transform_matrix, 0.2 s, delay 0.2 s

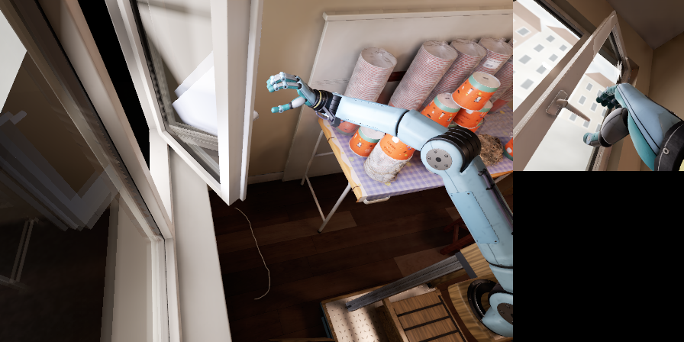R 706 -727 1347, 97 1 -22, 22 -5 97, 67, tips 16 5 124, 21 87 125, 4 87 125, -12 88 121, -27 89 109. Camera 954 -106 1890, -20 -55 -81, -97 23 8
matrix: 0.004 0.225 0.974 0.706 0.999 -0.048 0.007 -0.727 0.048 0.973 -0.225 1.347; gripper: 0.067; thumb: 0.016 0.005 0.124; index: 0.021 0.087 0.125; middle: 0.004 0.087 0.125; ring: -0.012 0.088 0.121; little: -0.027 0.089 0.109

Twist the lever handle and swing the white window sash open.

matrix: 0.000 0.227 0.974 0.702 0.999 -0.047 0.011 -0.727 0.048 0.973 -0.227 1.347; gripper: 0.066; thumb: 0.015 0.006 0.124; middle: 0.004 0.086 0.125; little: -0.027 0.088 0.110
